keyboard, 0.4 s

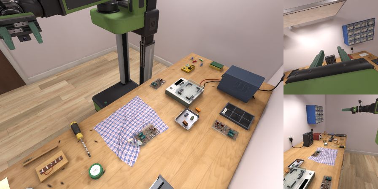R -311 163 364, 62 6 -78, -78 0 -62, 54. Camera 646, 2 70 71, 100 -3 0

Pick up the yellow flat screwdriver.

> f35
